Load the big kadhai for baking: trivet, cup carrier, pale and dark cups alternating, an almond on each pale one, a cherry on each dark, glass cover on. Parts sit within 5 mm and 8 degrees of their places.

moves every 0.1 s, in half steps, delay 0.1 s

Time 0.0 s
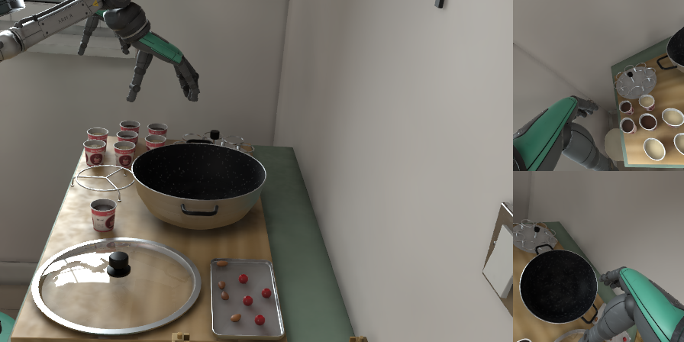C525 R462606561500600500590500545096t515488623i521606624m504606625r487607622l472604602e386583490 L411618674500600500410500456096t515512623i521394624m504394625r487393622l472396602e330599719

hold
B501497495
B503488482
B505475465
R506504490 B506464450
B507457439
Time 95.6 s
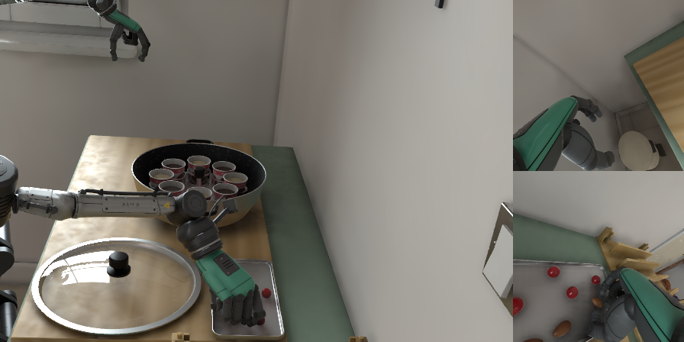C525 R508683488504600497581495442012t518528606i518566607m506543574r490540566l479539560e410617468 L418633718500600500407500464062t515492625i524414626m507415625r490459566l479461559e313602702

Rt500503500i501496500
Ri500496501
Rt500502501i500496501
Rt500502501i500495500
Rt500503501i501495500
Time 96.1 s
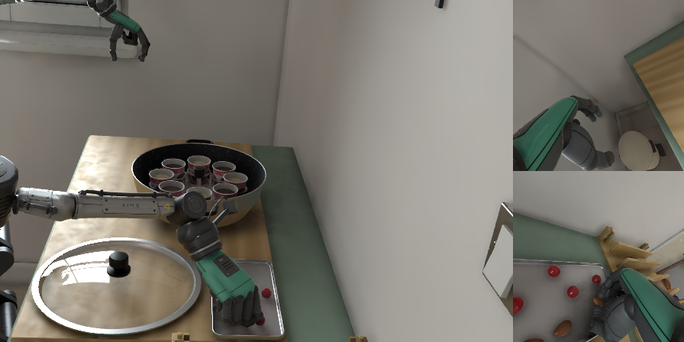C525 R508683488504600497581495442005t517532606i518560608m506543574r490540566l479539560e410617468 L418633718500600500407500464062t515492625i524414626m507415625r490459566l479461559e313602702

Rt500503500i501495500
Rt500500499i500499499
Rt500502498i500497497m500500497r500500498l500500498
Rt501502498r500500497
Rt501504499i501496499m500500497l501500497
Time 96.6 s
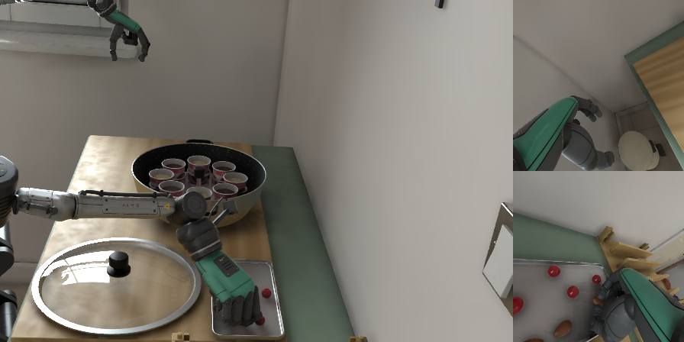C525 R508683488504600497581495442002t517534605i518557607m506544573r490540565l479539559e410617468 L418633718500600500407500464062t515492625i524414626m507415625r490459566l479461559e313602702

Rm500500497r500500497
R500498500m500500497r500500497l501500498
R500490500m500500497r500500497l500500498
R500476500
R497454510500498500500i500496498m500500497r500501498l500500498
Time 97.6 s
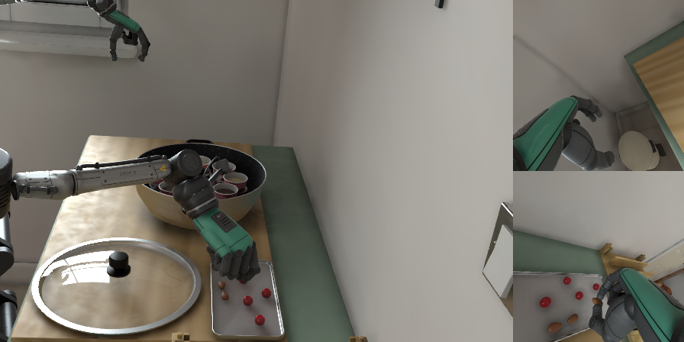C525 R505666501505600498586494449002t518534606i518557608m506544565r490541558l479540553e409614467 L418633718500600500407500464062t515492625i524414626m507415625r490459566l479461559e313602702

R476464602503482499500e521510516
R477468604501482498500
R476472606501482498500
R476476606503480499500
R476478606503480499500
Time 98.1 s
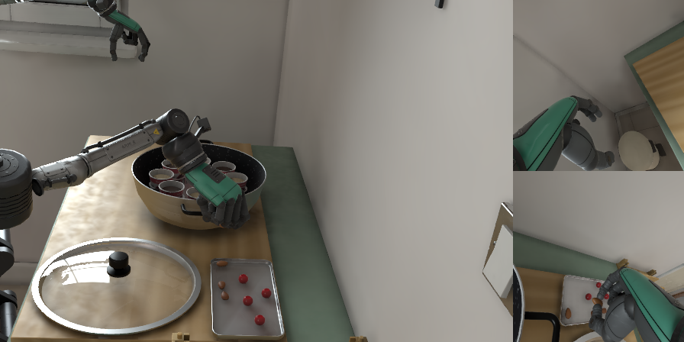C525 R499657529507600500593493463002t518534606i518557608m506545565r490542558l478541553e415618472 L418633718500600500407500464062t515492625i524414626m507415625r490459566l479461559e313602702

R476480606501480498500
R475482608501480498500
R475484608503480499500e536520553
R475488608503478499500
R475490608504480498500
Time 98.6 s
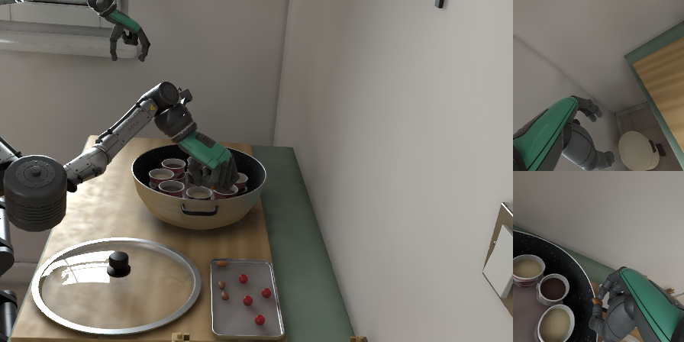C525 R492652558508600503598492481002t518534606i518557608m506545565r490542558l478541553e424625484 L418633718500600500407500464062t515492625i524414626m507415625r490459566l479461559e313602702

R475494608504480498500
R476494609501480498500
R475498608501482498500e529510574
R475502608502484497500e524508574
R475508603503484499500e518510573
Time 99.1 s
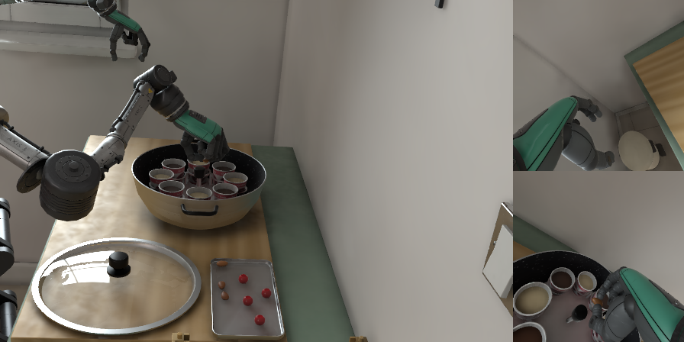C525 R485650587510599506600490499002t518534606i518557608m506545565r490542558l478541553e433630503 L418633718500600500407500464062t515492625i524414626m507415625r490459566l479461559e313602702

R476512597503486499500e513510570
R483516578501490498500
R487520555501492498500
R493514528
hold
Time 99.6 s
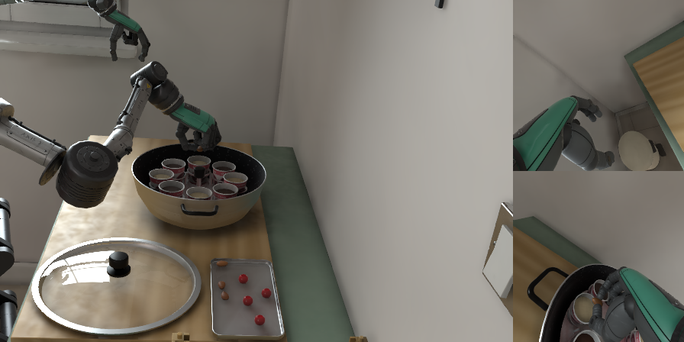C525 R480654608510599508599490509002t518534606i518557608m506545565r490542558l478541553e436632519 L418633718500600500407500464062t515492625i524414626m507415625r490459566l479461559e313602702

hold
hold
R501516498
R501530498t500502499i501497498r500501500
R501532498t500501500i500499500r500501500
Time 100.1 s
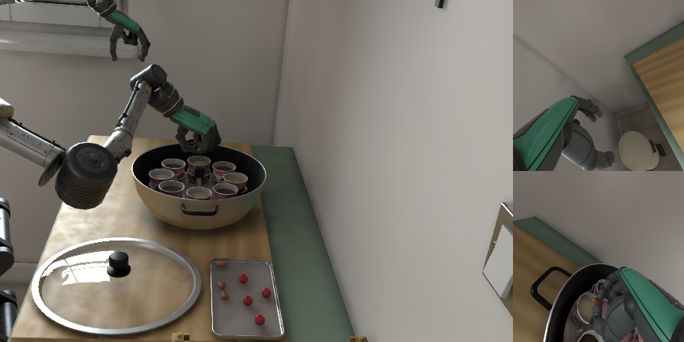C525 R480657608510599508599489509002t518534606i518557608m506545565r490542558l478541553e435633520 L418633718500600500407500464062t515492625i524414626m507415625r490459566l479461559e313602702

R501522498t500499500i500501500r500499500
Rt500498500i500501500r500499500
Rt500498500i500502500
Rt500497500i500502499
Rt500494501i499507500m500500501r500500501l500500501
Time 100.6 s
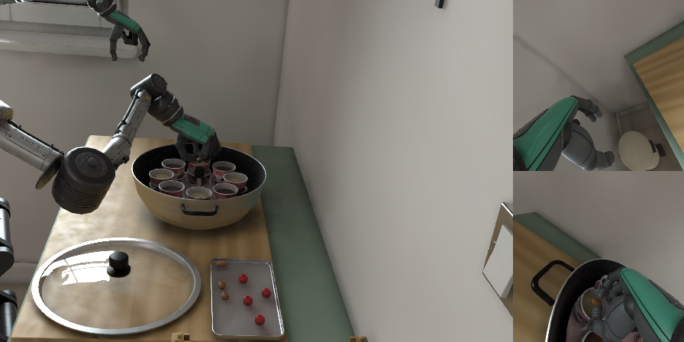C525 R481661608510599508599489509005t518532606i518559609m506545565r490541558l478541553e434635519 L418633718500600500407500464062t515492625i524414626m507415625r490459566l479461559e313602702

Rt500495500i499507499m500499505r500500502l500500503
Rt500498500i499505500m500500506r500501504
R500496500m500500506r500500504l500500503
R501484494m500500504r500500503
R504468481501498498500t499499500i500501500m500499503r500500502l500500502
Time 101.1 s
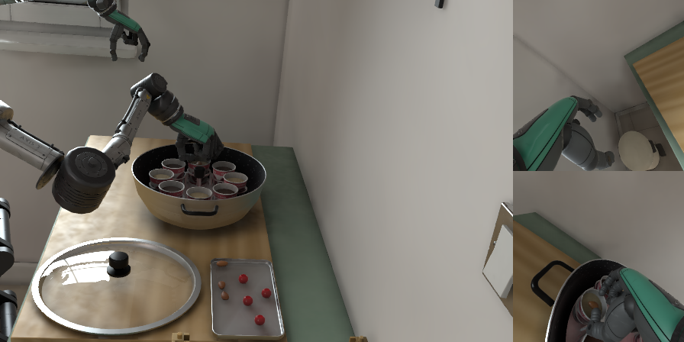C525 R481660608510599508599489509013t518527607i517566608m506544572r490541562l478540556e434635519 L418633718500600500407500464062t515492625i524414626m507415625r490459566l479461559e313602702

R510464450500496500500r500500502
R515468421m500500501r500500502
R519476403499496502500l501500501e486476411
R523484396497492501500r500499501
R524490394497492501500r500499501l500499501
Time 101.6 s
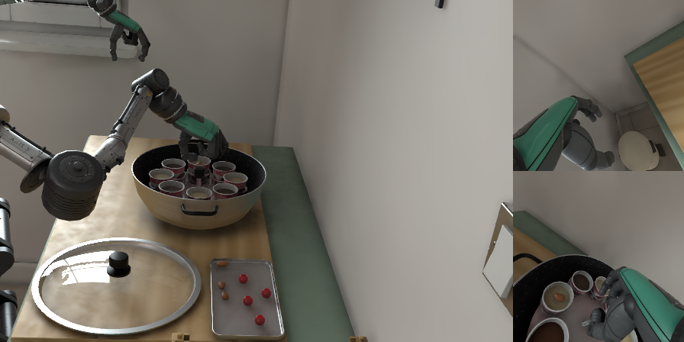C525 R484652590510599508599489512014t517526606i517567608m506543574r490541565l478540558e433631505 L418633718500600500407500464062t515492625i524414626m507415625r490459566l479461559e313602702

R523496393499492502500l500499501
R523500393497492501500
R524504391496492502500
R523508393496492502500
R523512393497490501500
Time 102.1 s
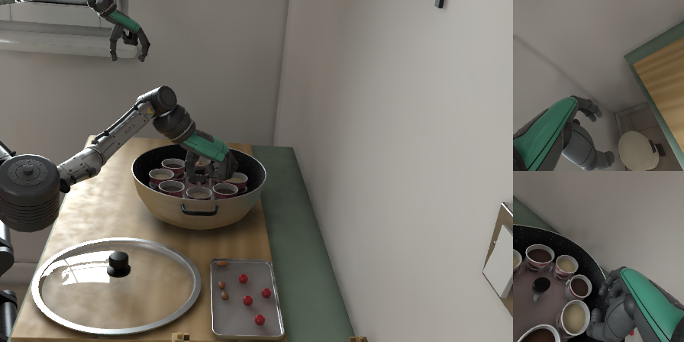C525 R491653561508600506598491520014t517526606i517567608m506543574r490540566l478539559e422624481 L418633718500600500407500464062t515492625i524414626m507415625r490459566l479461559e313602702

R523516393497490501500
R523518393497492501500
R523522396499492502500
R523526396499492502500
R522532397497492501500
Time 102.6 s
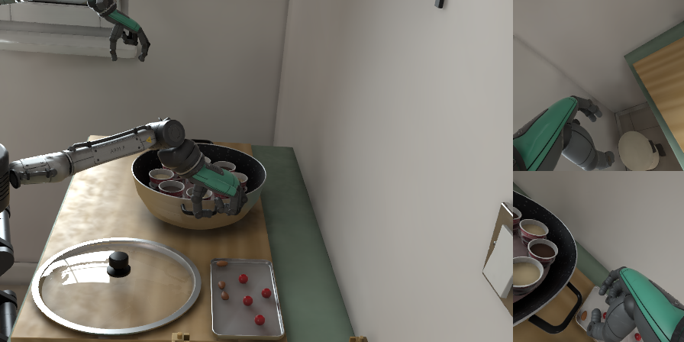C525 R497658533506600505595493529014t517526606i517567608m506543574r490540566l478539559e409611466 L418633718500600500407500464062t515492625i524414626m507415625r490459566l479461559e313602702

R520538401497492501500
R519544407497494501500
R517548415497494501500
R513546434
R509536457499498502500
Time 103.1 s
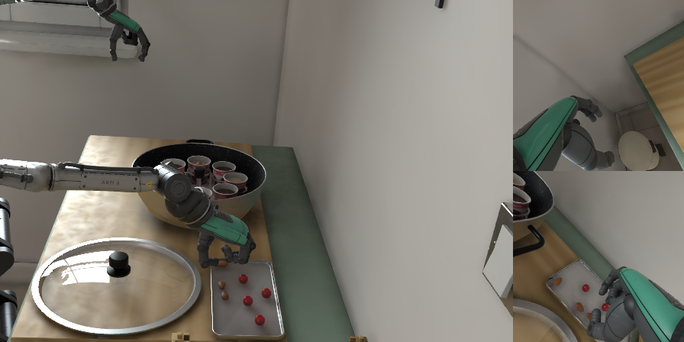C525 R502670508505600503594494535014t517526606i517567608m506543574r490540566l478539559e403604462 L418633718500600500407500464062t515492625i524414626m507415625r490459566l479461559e313602702

R505522480499498502500
hold
R500500500
hold
R498502499
R498516499498504499500
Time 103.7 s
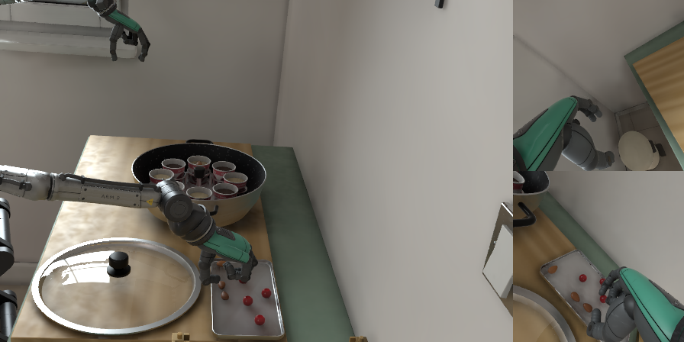C525 R503674504504600503593495536014t517526606i517567608m506543574r490540566l478539559e403605462 L418633718500600500407500464062t515492625i524414626m507415625r490459566l479461559e313602702

R500532500498508499500
R499538502
R502534501500504500500
R506522501
R511512504
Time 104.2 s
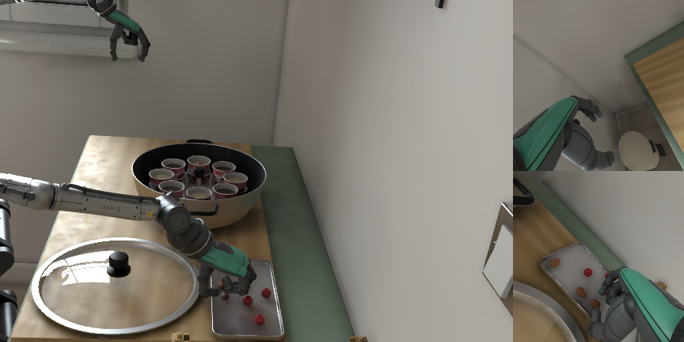C525 R503681504505600502595495532014t517526606i517567608m506543574r490540566l478539559e404608463 L418633718500600500407500464062t515492625i524414626m507415625r490459566l479461559e313602702

R515506506
R518506506t501500500
R519504507
R519504507
R519502507
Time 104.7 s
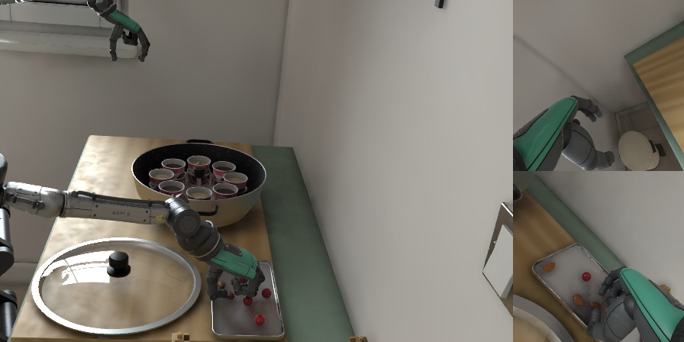C525 R508682506505600502595495532014t517526606i517567608m506543574r490540566l478539559e407613465 L418633718500600500407500464062t515492625i524414626m507415625r490459566l479461559e313602702

R518500506e513506510
R503492502
R490486497
R487490495
hold
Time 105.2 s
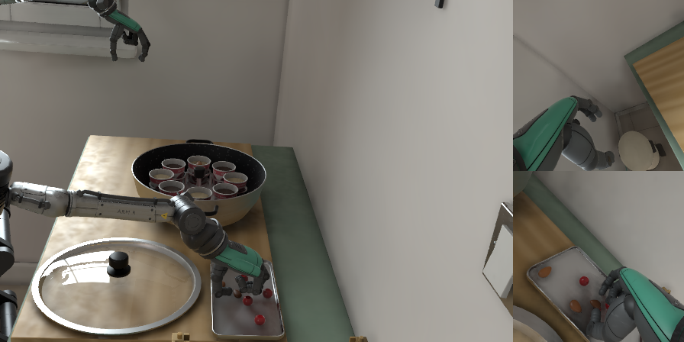C525 R509681506505600502595495532014t517526606i517567608m506543574r490540566l478539559e408613466 L418633718500600500407500464062t515492625i524414626m507415625r490459566l479461559e313602702

hold
hold
R500502500500486500500
R502504501500476500500
R503508502500478500500
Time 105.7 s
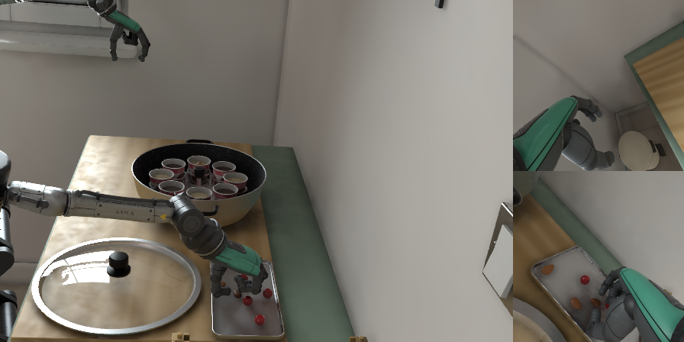C525 R509681506505600502592495538014t517526606i517567608m506543574r490540566l478539559e408613465 L418633718500600500407500464062t515492625i524414626m507415625r490459566l479461559e313602702

R503512502500488500500t500503500i500497500
R502510501t500505500i501495500
R500506500500498500500i501495500
Ri501495500
Ri500495500
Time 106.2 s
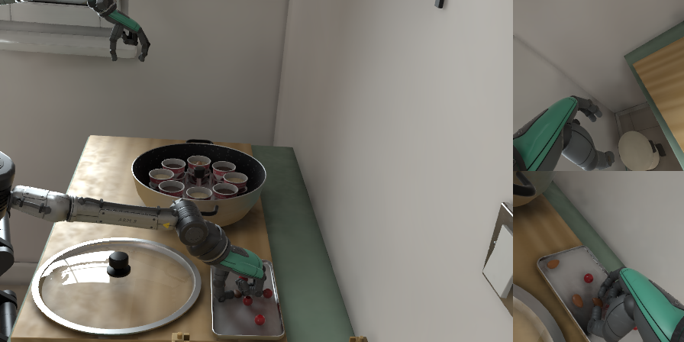C525 R509683507505600502589495546007t517531606i518562608m506543574r490540566l478539559e409615467 L418633718500600500407500464062t515492625i524414626m507415625r490459566l479461559e313602702

Rt500502501i500495500
Rt500502501i500495500
Rt500503500i501495500
Rt500500499i500499499
Rt501503498i501497498m500500497r500500497l501500498
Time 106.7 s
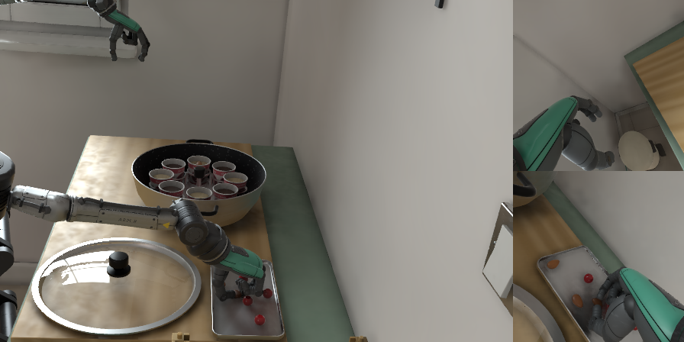C525 R509683507505600502589495546002t517533607i519557608m506543574r490540566l478539559e409615467 L418633718500600500407500464062t515492625i524414626m507415625r490459566l479461559e313602702

hold
Rt500504499i500496498m500500497r500500497l501500497
Rm500500497r500500497
Rt500502499m500500497l500500498
R500502500m500500497r500500497l500500498
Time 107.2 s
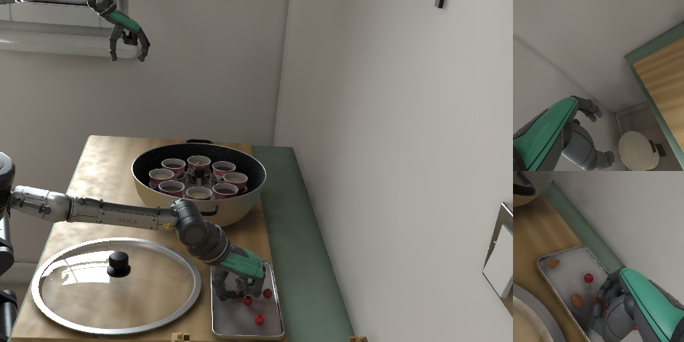C525 R509683507505600502589495546001t518534606i518557608m507544570r490540562l479539556e409615467 L418633718500600500407500464062t515492625i524414626m507415625r490459566l479461559e313602702

R499494502
R497484505m500500497r500501498l500501498
R492468514
R486454524500502500500
R474440541502506501500i501496498m500501499r499501499l500501499
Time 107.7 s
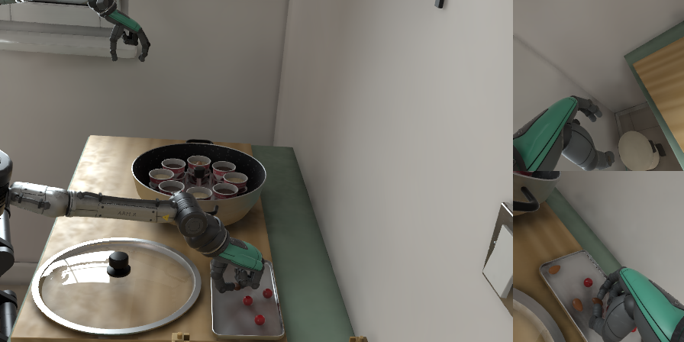C525 R508679509505600502589495545001t518534606i518557608m507544565r490541559l479540553e408613466 L418633718500600500407500464062t515492625i524414626m507415625r490459566l479461559e313602702

R465434556503508499500
R458434568503510499500
R455438574503510499500
R454446580503512499500
R450454582504512500500
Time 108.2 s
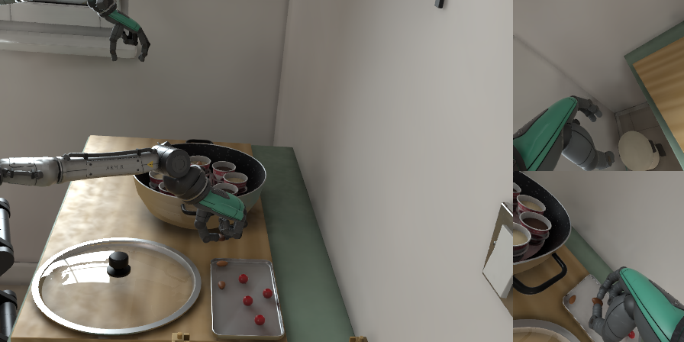C525 R498662525506600504592493538002t518534606i519557608m507545565r490542558l478541553e405606463 L418633718500600500407500464062t515492625i524414626m507415625r490459566l479461559e313602702

R448460586504514500500
R447464587503514499500
R448470590503514499500
R448474590504512500500
R445480591504512500500
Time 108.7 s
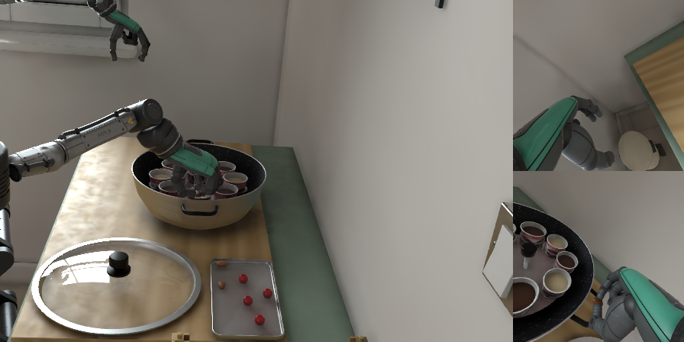C525 R484652548508600506596491525002t518534606i519557608m507545565r490542558l478541553e409610466 L418633718500600500407500464062t515492625i524414626m507415625r490459566l479461559e313602702

R445488591503512499500e551548552
R445496591503512499500e554550563
R445502591503512499500e554552575
R447512587502512501500e548552581
R451518580502510501500
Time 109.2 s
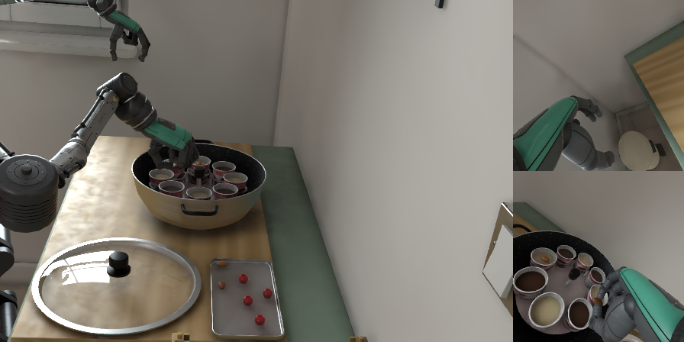C525 R469650572509599508598490514002t518534606i519557608m507545565r490542558l478541553e422624480 L418633718500600500407500464062t515492625i524414626m507415625r490459566l479461559e313602702

R460522565502506501500
R471522546500504500500
R487514523
R496506507
hold
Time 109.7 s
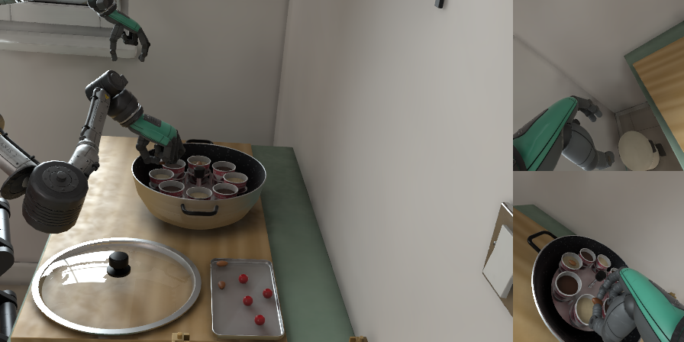C525 R462655585510599508599490509002t518534606i519557608m507545565r490542558l478541553e428632496 L418633718500600500407500464062t515492625i524414626m507415625r490459566l479461559e313602702

hold
hold
hold
R500514500501500498500
R500528500
R498530499t500501500i500499500
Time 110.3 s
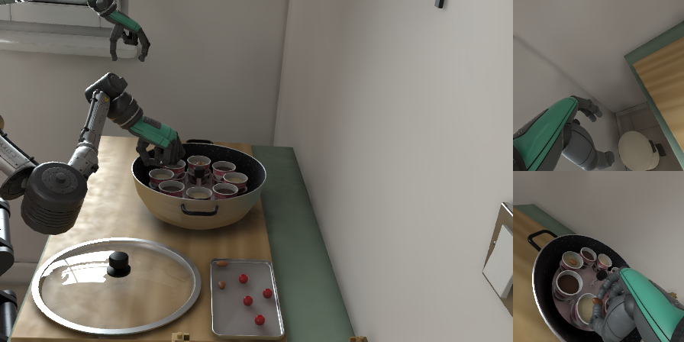C525 R462657585510599509599489509002t518534606i519557608m507545565r490542558l478541553e428633495 L418633718500600500407500464062t515492625i524414626m507415625r490459566l479461559e313602702

R498522499t500499500i500501500
Rt500498500i500501500
Rt500498500i500502499
R500498500t500497500i500502500
Rt500494501i499507500m500500502r500500501l500500501
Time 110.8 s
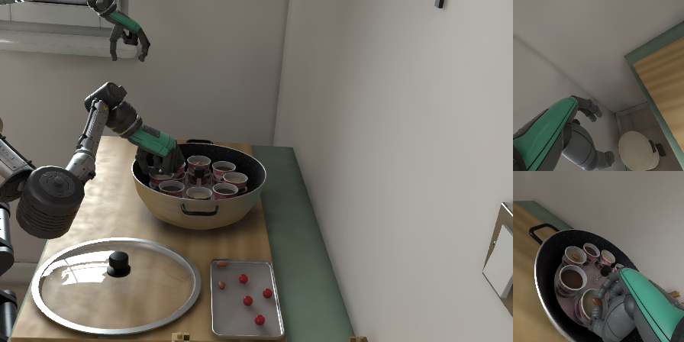C525 R461661585510599509599489509005t518532606i519559608m507545565r490542558l478541553e427634494 L418633718500600500407500464062t515492625i524414626m507415625r490459566l479461559e313602702

Rt500496500i499507500m500499505r500499504
Rm500499507r500499504l501497503
R500496500r500500504l501498504
R504482493m500500504r500501503l500499502
R510466483t499499500i499501500r500500502l500500502
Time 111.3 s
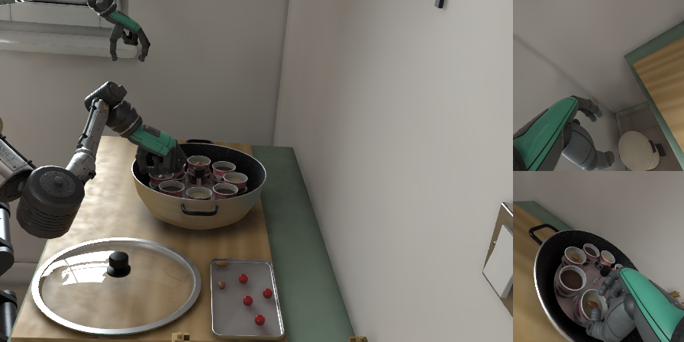C525 R462660585510599509599489509013t518527606i518567608m507543572r490541563l479539556e427634494 L418633718500600500407500464062t515492625i524414626m507415625r490459566l479461559e313602702

R522460457m500500502r500500502l500500502
R537466431499502502500i500501500e481456441
R546476411r500500502l501500502e469448426
R550486404496502502500r500499501e461448424
R551498403496502502500
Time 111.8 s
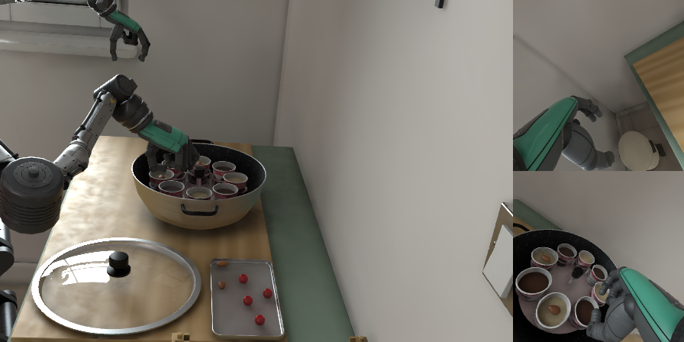C525 R470652569509599508599490508014t517526606i517568608m507543574r490541566l479539559e423626483 L418633718500600500407500464062t515492625i524414626m507415625r490459566l479461559e313601702

R553502404496504502500
R553510404497504501500
R551516403497504501500
R550522404496504502500
R552528405496504502500
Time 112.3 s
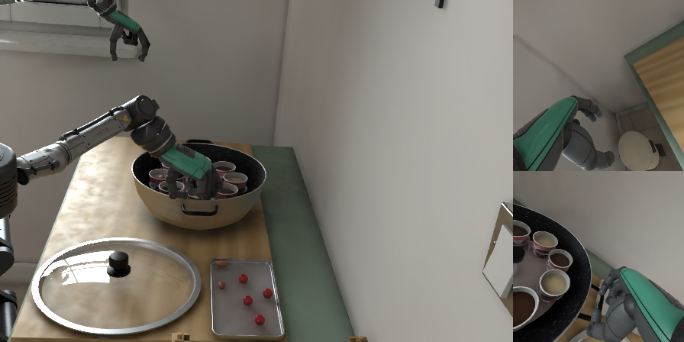C525 R484655543507600504600492505014t517526606i517568608m507543574r490540566l479539559e411613468 L418633718500600500407500464062t515492625i524414626m507415625r490459566l479461559e313602702

R551536407497504501500
R547542410497504501500
R542548418497504501500
R540552426497502501500
R530550444497502501500
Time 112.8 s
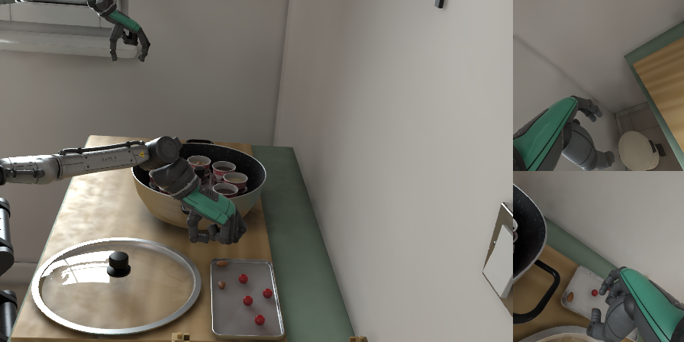C525 R497666520505600502600495502014t517526606i517568608m507543574r490540566l479539559e405607463 L418633718500600500407500464062t515492625i524414626m507415625r490459566l479461559e313602702

R519540463
R508524482
hold
hold
hold
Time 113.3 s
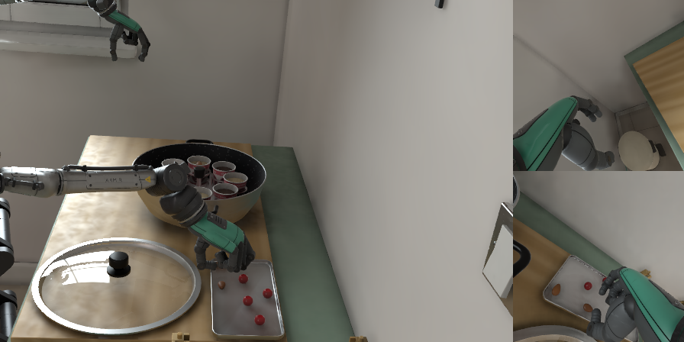C525 R501673513505600501600495502014t517526606i517568608m507543574r490540566l479539559e405608463 L418633718500600500407500464062t515492625i524414626m507415625r490459566l479461559e313602702

hold
R500516500500502500500
R501532498500506500500
R499538497
R500532500500502500500
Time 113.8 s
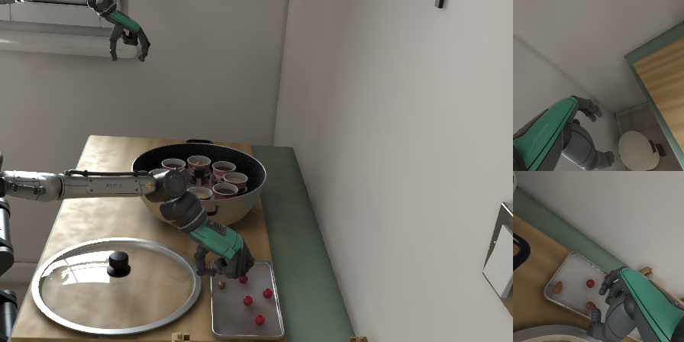C525 R501678513505600500600495499014t517526606i517568608m507543574r490540566l479539559e406610464 L418633718500600500407500464062t515492625i524414626m507415625r490459566l479461559e313602702

R506522501
R512512500
R516506500
R519506499
R521506500
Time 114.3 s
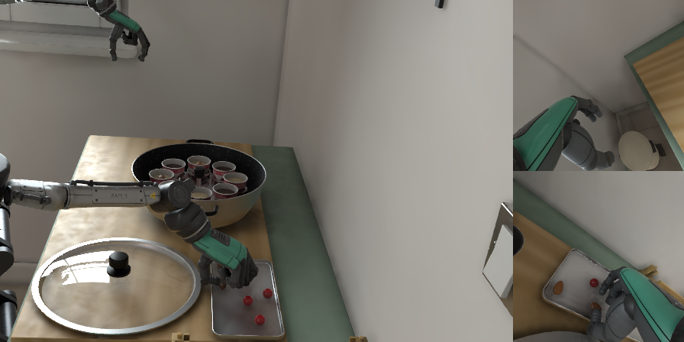C525 R504682513505600501600495499014t517527606i517568608m507543574r490540566l479539559e407614465 L418633718500600500407500464062t515492625i524414626m507415625r490459566l479461559e313601702

R522504499
R522504499t501499501
R522504499
R521502500
R516498500
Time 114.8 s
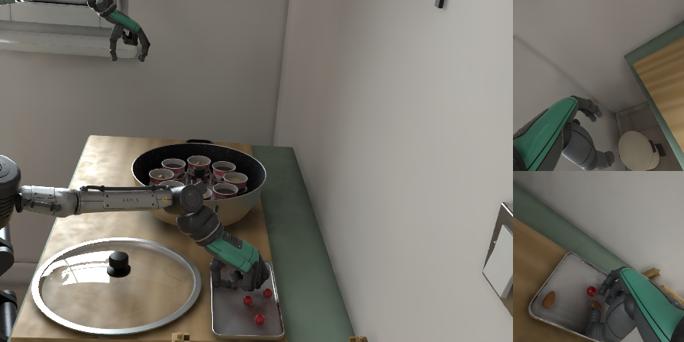C525 R509683513505600500600495499015t518526607i517568608m507543574r490540566l479539559e410618468 L418633718500600500407500464062t515492625i524414626m507415625r490459566l479461559e313602702

R503492499
R488488500
R488490500
hold
hold
